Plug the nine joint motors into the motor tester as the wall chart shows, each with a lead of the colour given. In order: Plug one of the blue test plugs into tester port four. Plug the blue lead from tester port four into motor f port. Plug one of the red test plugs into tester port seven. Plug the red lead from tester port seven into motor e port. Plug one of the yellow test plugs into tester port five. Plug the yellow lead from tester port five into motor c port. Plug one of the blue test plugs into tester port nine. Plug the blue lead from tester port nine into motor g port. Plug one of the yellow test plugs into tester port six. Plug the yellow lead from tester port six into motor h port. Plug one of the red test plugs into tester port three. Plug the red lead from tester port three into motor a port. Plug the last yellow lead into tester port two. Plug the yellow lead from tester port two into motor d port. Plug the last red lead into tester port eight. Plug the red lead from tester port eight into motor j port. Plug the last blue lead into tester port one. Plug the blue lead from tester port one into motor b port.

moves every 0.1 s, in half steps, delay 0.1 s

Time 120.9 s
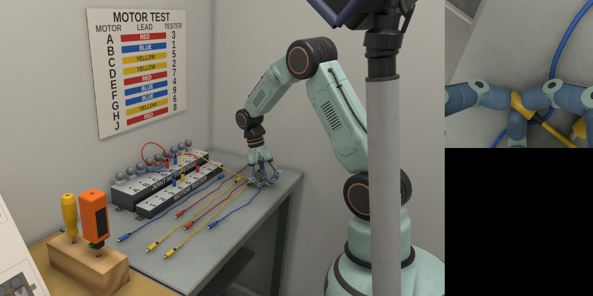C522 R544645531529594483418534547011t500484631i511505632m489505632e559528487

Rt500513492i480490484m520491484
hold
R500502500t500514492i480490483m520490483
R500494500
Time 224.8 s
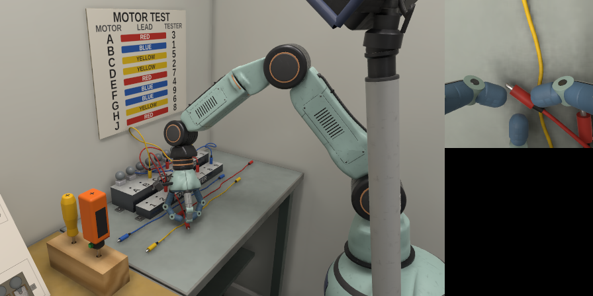C522 R479642464510594466474535590024t500480632i517510633m483510633e540530465

R525504508
R531500508
R533500509
R533500509
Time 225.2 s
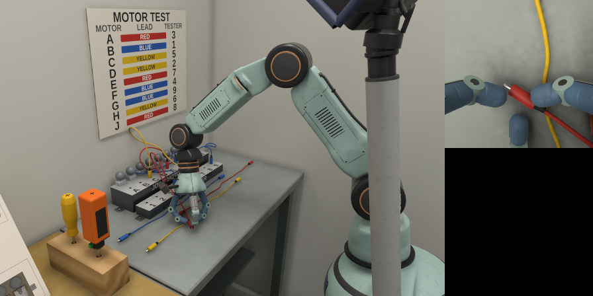C522 R484644465509594466473535590024t500480632i517510633m483510633e542529465

R533500509
R530500508
R523500507
R510500503
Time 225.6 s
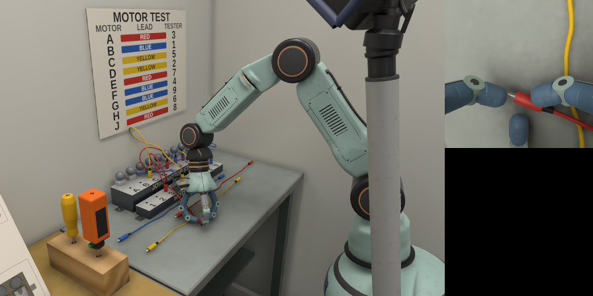C522 R491643467509594466473535590024t500480632i517510633m483510633e546526466

R496500500
hold
hold
hold
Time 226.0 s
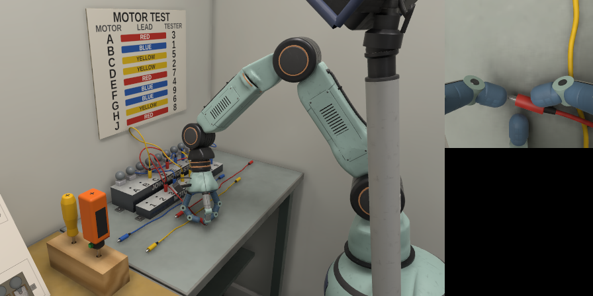C522 R492644467509594466473535590024t500480632i517510633m483510633e546526466

R499500502500494500500
R496500503500486500500
R496500503500476500500
R496500505502468501500
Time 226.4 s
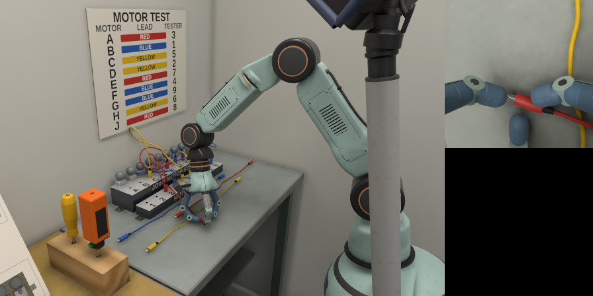C522 R491644468511594467469535588024t500480632i517510633m483510633e545526466

R495500506502464501500
R494502504500466500500
R496508503500474500500
R498510504500484500500
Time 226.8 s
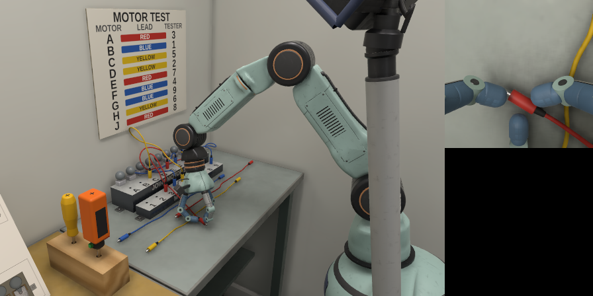C522 R490644469519594472446534577024t500480632i517510633m483510633e541529466

R499506502
R500502500500498500500
hold
Rm500501500
